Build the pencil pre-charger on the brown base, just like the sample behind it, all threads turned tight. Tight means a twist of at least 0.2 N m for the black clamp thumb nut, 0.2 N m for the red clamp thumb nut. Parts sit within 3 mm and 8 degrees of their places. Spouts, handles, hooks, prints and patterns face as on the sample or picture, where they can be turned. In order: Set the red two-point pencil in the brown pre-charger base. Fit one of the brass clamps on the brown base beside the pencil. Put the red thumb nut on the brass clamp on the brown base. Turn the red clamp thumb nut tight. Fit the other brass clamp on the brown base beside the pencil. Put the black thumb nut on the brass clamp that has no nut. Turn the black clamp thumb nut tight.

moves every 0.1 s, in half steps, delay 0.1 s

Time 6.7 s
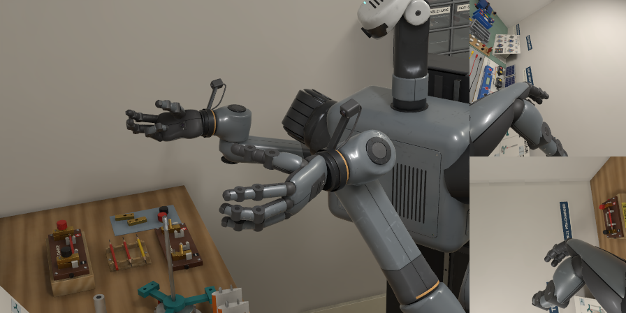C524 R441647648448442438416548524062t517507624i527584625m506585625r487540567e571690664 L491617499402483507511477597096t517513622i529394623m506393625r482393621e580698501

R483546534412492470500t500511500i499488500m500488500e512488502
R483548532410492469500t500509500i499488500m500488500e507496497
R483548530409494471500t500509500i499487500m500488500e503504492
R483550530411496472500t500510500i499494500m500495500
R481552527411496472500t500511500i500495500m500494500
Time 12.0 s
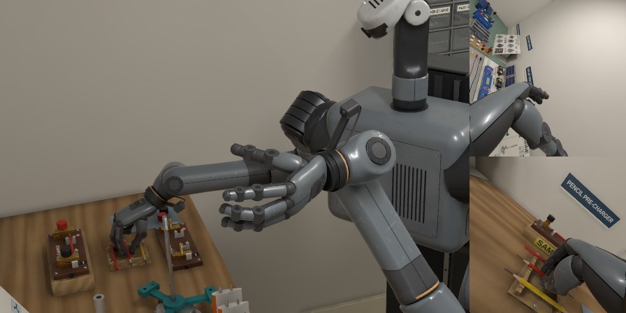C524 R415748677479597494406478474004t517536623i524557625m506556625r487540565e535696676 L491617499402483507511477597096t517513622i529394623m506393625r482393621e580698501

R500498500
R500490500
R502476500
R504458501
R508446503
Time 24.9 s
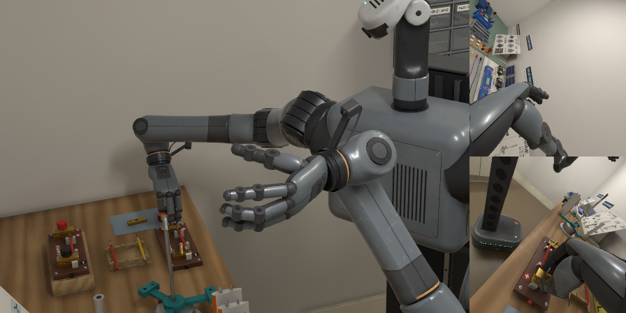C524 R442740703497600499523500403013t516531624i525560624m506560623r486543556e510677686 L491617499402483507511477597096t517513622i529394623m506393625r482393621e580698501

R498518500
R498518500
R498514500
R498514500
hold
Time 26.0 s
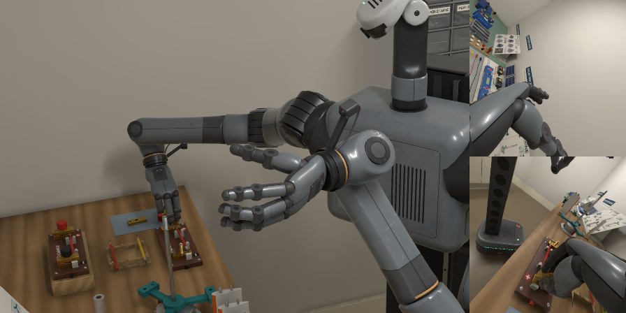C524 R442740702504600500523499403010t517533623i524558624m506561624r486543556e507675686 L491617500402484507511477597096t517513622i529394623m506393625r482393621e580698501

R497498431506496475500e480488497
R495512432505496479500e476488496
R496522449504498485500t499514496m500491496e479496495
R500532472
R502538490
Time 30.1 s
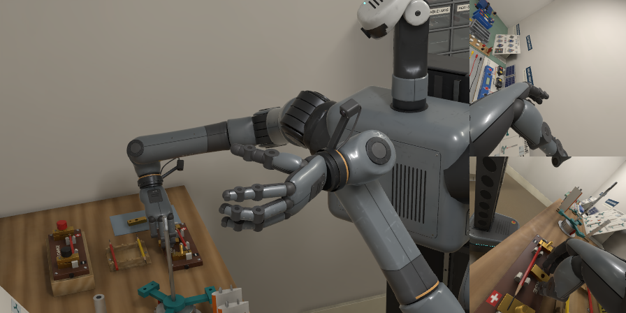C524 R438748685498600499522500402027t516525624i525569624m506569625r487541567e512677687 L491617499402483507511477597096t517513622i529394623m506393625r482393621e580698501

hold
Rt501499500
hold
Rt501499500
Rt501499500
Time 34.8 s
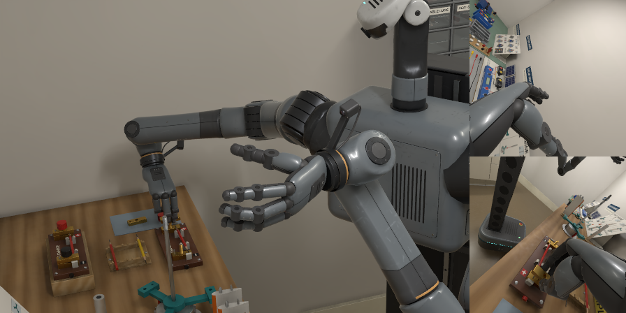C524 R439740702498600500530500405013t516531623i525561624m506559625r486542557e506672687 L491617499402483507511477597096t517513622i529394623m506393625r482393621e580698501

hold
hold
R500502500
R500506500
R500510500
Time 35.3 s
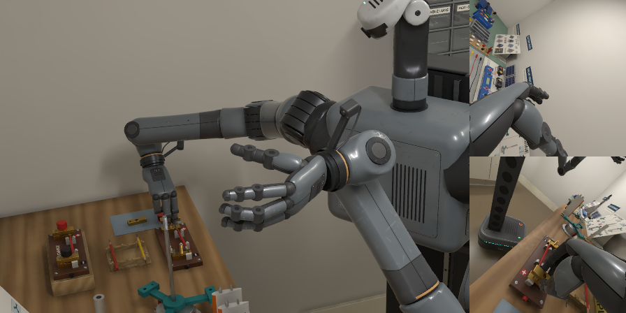C524 R439741702498600500530501405013t516531623i525561624m506559625r486542557e506672687 L491617499402483507511477597096t517513622i529394623m506393625r482393621e580698501

R500510500
R502510500
R502512500
R500510500
R500508500
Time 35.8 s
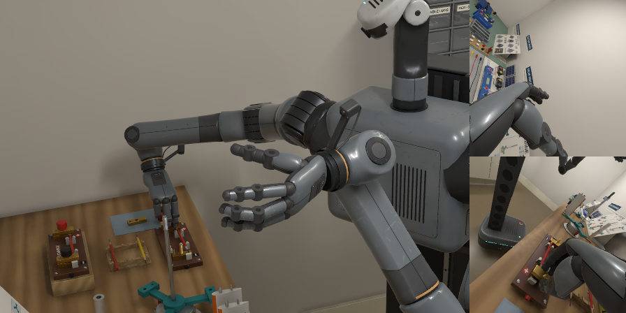C524 R439744702498600500530500405013t516531623i525561624m506559625r486542557e505673686 L491617499402483507511477597096t517513622i529394623m506393625r482393621e580698501

hold
hold
hold
Rt501511497i500494498m500493497
R500502500t500504499i500498499m500498499
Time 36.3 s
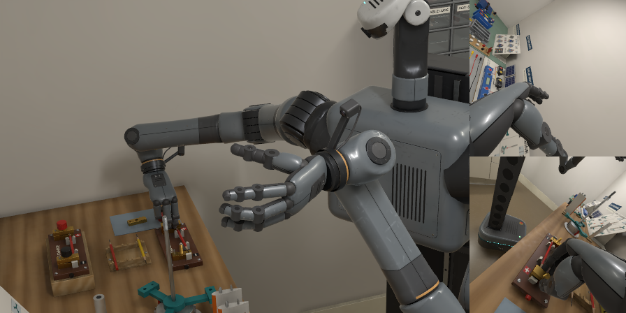C524 R439745702498600500530501405013t516531623i525561624m506559625r486542557e505674686 L491617499402483507511477597096t517513622i529394623m506393625r482393621e580698501

Rt500499500i500501500m500501500
R500498500t500499500i500502500m500502500
R500482500t500499500i500502500m500502500
R500464502500502500500t500498500i500503500m500502500
R498460510500518500500t500495500i501506500m500507500r500499502
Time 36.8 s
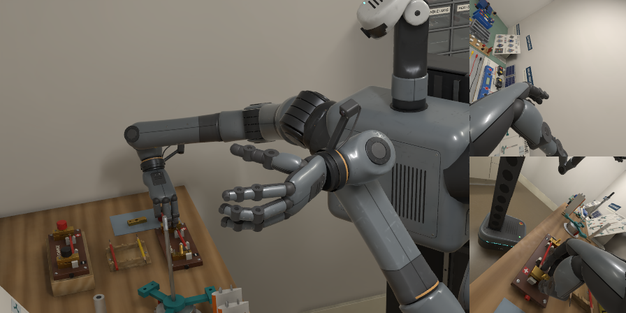C524 R439742702498600500530501405018t516528623i525563624m506562625r486542557e505673687 L491617499402483507511477597096t517513622i529394623m506393625r482393621e580698501

R495468521500538500500t501494500i501507500m500510500r500499505e517484511
R488486537498564500500t501496500r500499505e521492507
R482502548498584500500i500503500r500499506e530504505
R481510554500594502500r500499505e543512507
R483510554500596502500m500500499e551512508
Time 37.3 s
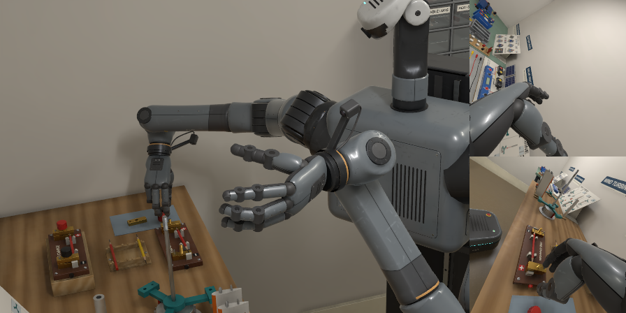C524 R436738711499600500476499403032t517523623i526571624m506572625r487541564e510671689 L491617499402483507511477597096t517513622i529394623m506393625r482393621e580698501

R484508552500592500500r500500502
R485510546500584500500
R489518531502556502500
R496526514502526502500
R497520504
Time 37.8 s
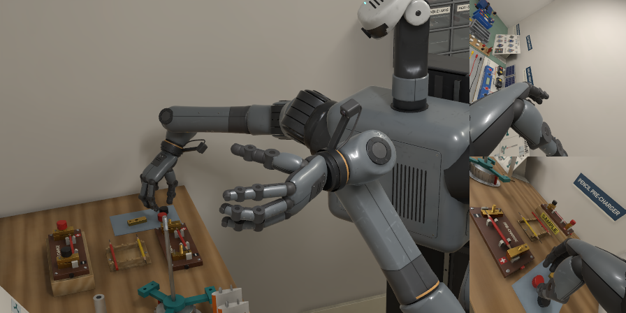C524 R433741722499600500420499440033t517522623i526571624m506571624r487540566e521674690 L491617499402483507511477597096t517513622i529394623m506393625r482393621e580698501

hold
hold
hold
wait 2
R500516498500502500500
R502532498
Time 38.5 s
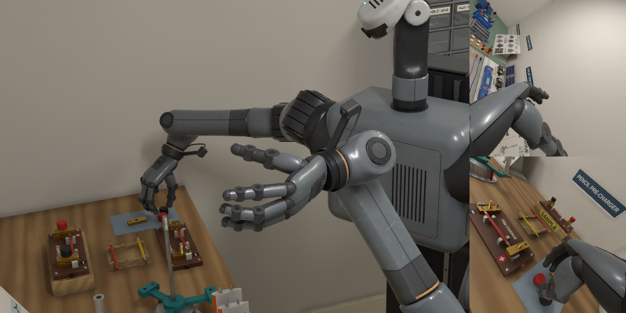C524 R432743722498600500419498442033t517522623i526571624m506571624r487540566e521675690 L491617499402483507511477597096t517513622i529394623m506393625r482393621e580698501

R502532498
R500524498
hold
R500502500
hold
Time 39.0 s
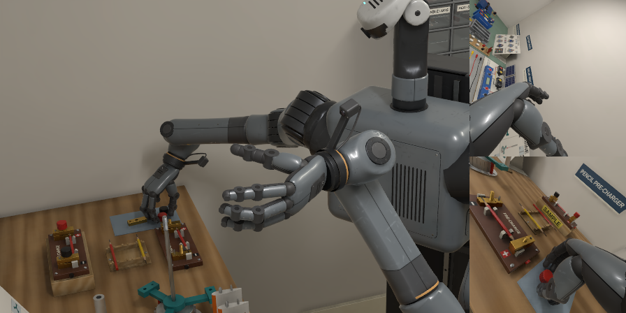C524 R433749722498600500418498442033t517522623i526571624m506571624r487540566e520678688 L491617499402483507511477597096t517513622i529394623m506393625r482393621e580698501

hold
Rt500503500i500498500m500498500
Rt500505500i500496500m500496500
hold
Rt500504500i500496500m500496500
Rt500504500i500496500m500496500
Ri500496500m500496500
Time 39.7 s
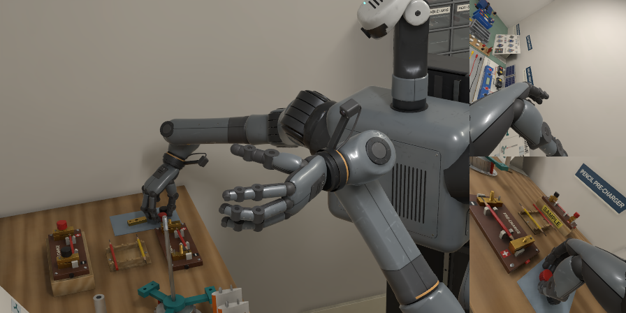C524 R433749722498600500418498442023t517527623i525567624m506567624r487540566e520678688 L491617499402483507511477597096t517513622i529394623m506393625r482393621e580698501

Rt500504500i500496500m500496500
Rt500499500i500496500m500501500
Rt500501500i500501500m500500501
Rt501509498i500498499m500497499r500500499
Rt501515495i500495498m500493497r500500497
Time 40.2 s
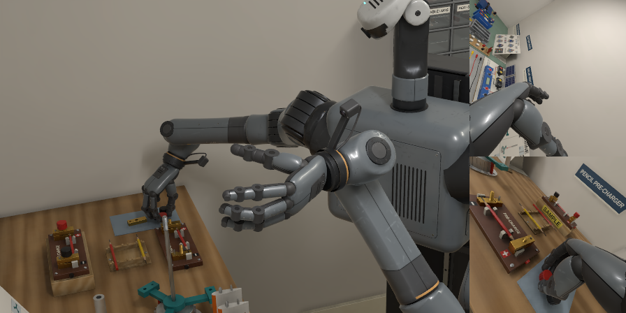C524 R433749722498600500418498442019t517528624i525563625m506565625r487540566e520678688 L491617499402483507511477597096t517513622i529394623m506393625r482393621e580698501

Rt501512497m500494498
Rt501511496i499494498m500493497r500500497
Rr500500497
R500498500t501512496i499494498r500500497
R500484500r500500497
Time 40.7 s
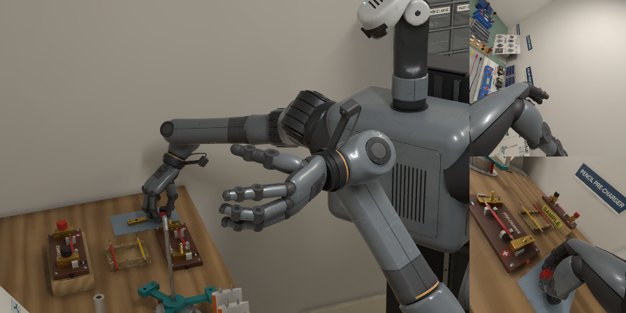C524 R433749722498600500418499442015t517532623i525562624m506564624r487540562e520678688 L491617499402483507511477597096t517513622i529394623m506393625r482393621e580698501

R500464500t501513497r500500497
R500440498500498500500t501513496i499493498
R503424496500494500500t501514496r500501498e517480511
R503430492500478500500m500493497e499484506
R506450489500458500500t501515495m500492497r500501499
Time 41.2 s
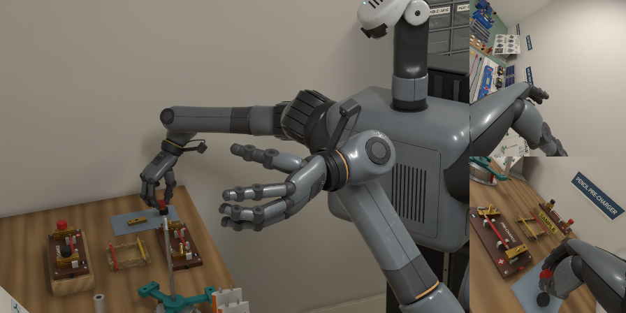C524 R433737722498600500420499441015t517532623i525562624m506564624r487541558e523674690 L491617499402483507511477597096t517513622i529394623m506393625r482393621e580698501

R507474481500434500500t502517495i499492498m500491497r500501499
R508492473500416498500r500501499
R511500469500406498500
R511500469500404500500i499491497e425474486
R511498471500404500500e432476483
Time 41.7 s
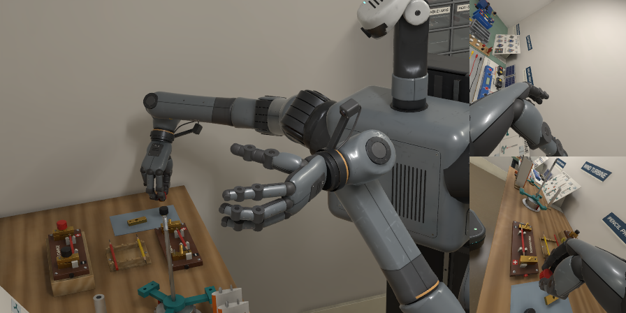C524 R435731716498600500471500404014t517532623i525562624m506564624r486542556e510670689 L491617500402483507511477597096t517513622i529394623m506393625r482393621e580698501

R511498471500404498500e442484481
R511500469500402498500e460486486
R511500469500402498500e477476494
R511500471500406498500e490468500
R510500473500412500500e499472506
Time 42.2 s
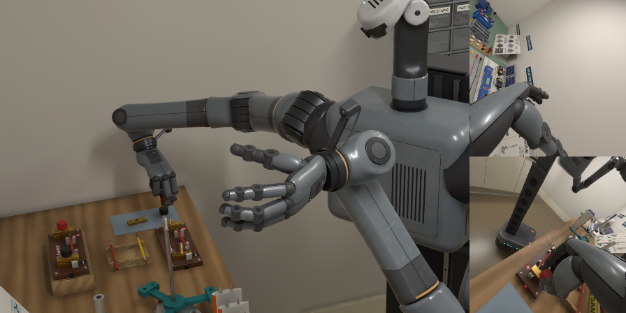C524 R438731708497600500558501419014t517532623i525562624m506564624r486542556e497664686 L491617499402483507511477597096t517513622i529394623m506393625r482393621e580698501

R510504477500430500500e505482507
R506508485500454500500
R501514492500476500500
R500518498500490500500
R500512500
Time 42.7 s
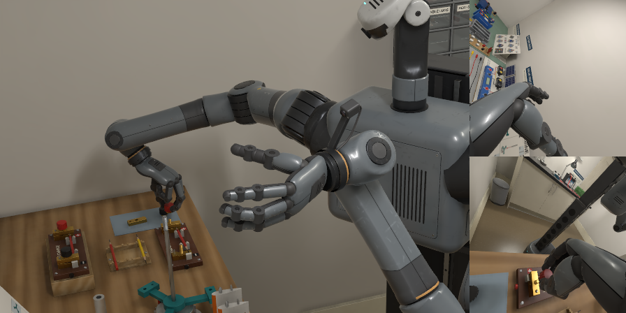C524 R440732702497600499593502463014t517532623i525562624m506564624r486542556e498660687 L491617499402483507511477597096t517513622i529394623m506393625r482393621e580698501

R500504500
hold
hold
hold
R500504500
R500510500
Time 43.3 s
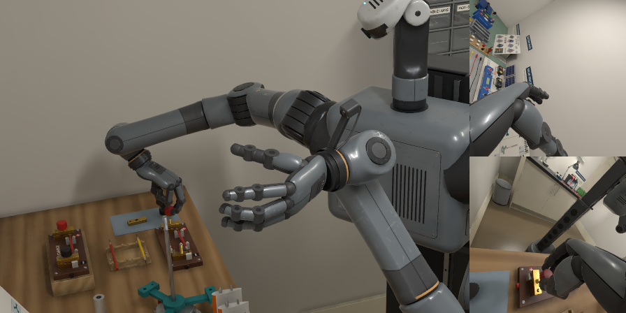C524 R439734703497600499593502464014t517532623i525562624m506564624r486542556e497661687 L491617499402483507511477597096t517513622i529394623m506393625r482393621e580698501

R500512500
R498510502
R500508502
R500508500
R500506498
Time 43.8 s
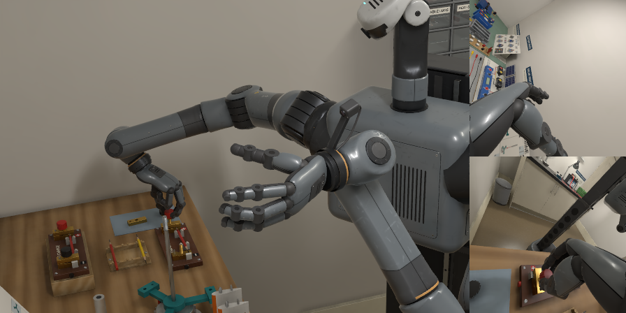C524 R439737703497600499593502464014t517532623i525562624m506564624r486542556e496662686 L491617499402483507511477597096t517513622i529394623m506393625r482393621e580698501

R500506500
hold
R500504500
hold
hold
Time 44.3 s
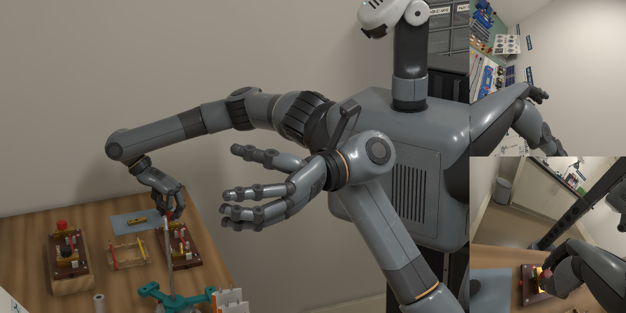C524 R439739703497600499593502464014t517532623i525562624m506564624r486542556e496663686 L491617499402483507511477597096t517513622i529394623m506393625r482393621e580698501

hold
R500504500
R500508500500504500500
R500508498500526500500
R502502500500554500500
R504502501500584500500
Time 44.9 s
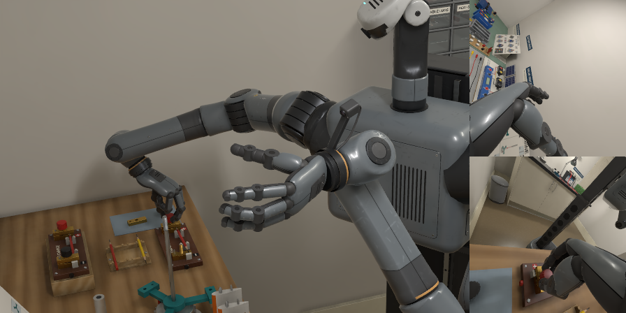C524 R439740703497600500590502456014t517532623i525562624m506563624r486542556e496665685 L491617499402483507511477597096t517513622i529394623m506393625r482393621e580698501

R504502499500604500500e538510514
R504502499498614500500
R504502499498616502500
R503502496500616502500e608524523
R501500496500614500500e620562499
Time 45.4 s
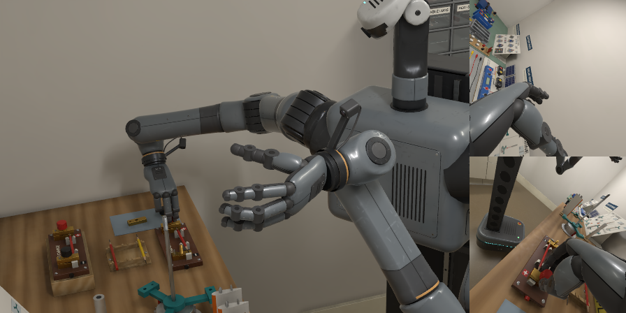C524 R440740703498600500517500401014t517531623i525561624m506563624r486542556e509668690 L491617499402483507511477597096t517513622i529394623m506393625r482393621e580698501

R499500496498614502500e619590474
R499500496500616502500e614584459
R499498496500616502500e602574447
R498498498500616502500e588560443
R498498498500616502500
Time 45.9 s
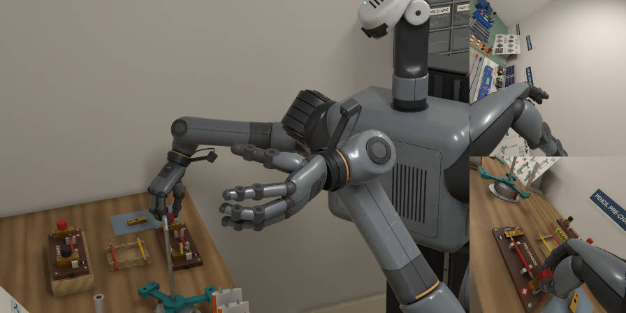C524 R440740703499600500421499439014t517531623i525561624m506563624r486542556e539687683 L491617499402483507511477597096t517513622i529394623m506393625r482393621e580698501

R497498495500614500500
R497496495500608502500
R497496495502600502500
R494496497502602500500
R494496497500608500500
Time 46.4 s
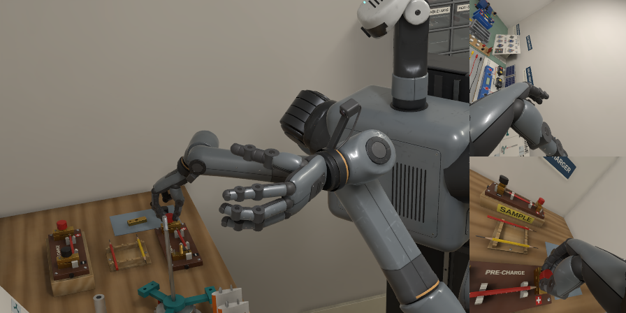C524 R440740702499600499407499537014t516532623i525561624m506563624r486542556e549702666 L491617500402483507511477597096t517513622i529394623m506393625r482393621e580698501

R496496499500614500500
R496496499502616498500
R496496499502616498500e391530456
R496496501500616498500e380518455
R498498502500616498500
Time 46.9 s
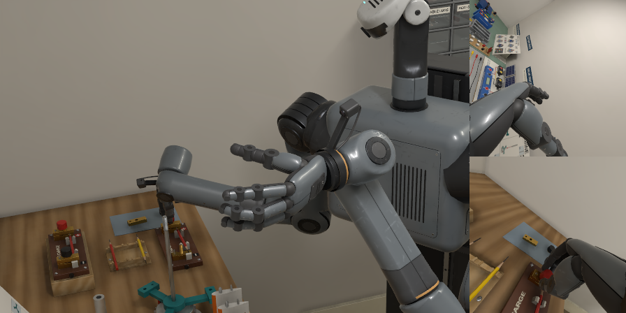C524 R440741702498600499487501599014t516532623i525561624m506563624r486542556e527715650 L491617499402484507511477597096t517513622i529394623m506393625r482393621e580698501

R500498502500616498500
R500498502500602498500e377478456
R500498502500580498500e388472450
R500498498500550498500e425476464
R500498498500522498500
